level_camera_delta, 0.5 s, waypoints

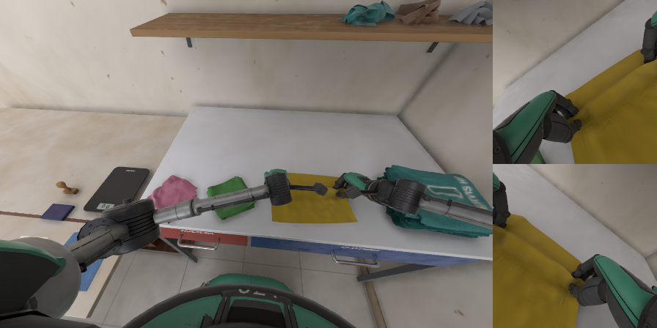R 326 517 296, -8 100 5, 2 -5 100, 0, tips 17 47 121, 23 58 126, 4 55 124, -12 51 122, -28 53 109. L 119 517 309, 10 99 2, -11 3 -99, 0, tips 18 -46 122, 22 -60 125, 4 -57 124, -12 -54 121, -27 -55 110. Base. Head 6 46. Camera 1352, -1 76 65, 100 1 0

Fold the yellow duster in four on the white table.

R501496495495500500518t498481502i498505499m500508501r500510500l500512500 L500495496495500500522t497519503i499495500m500492501r500489500l500488500 B500500500
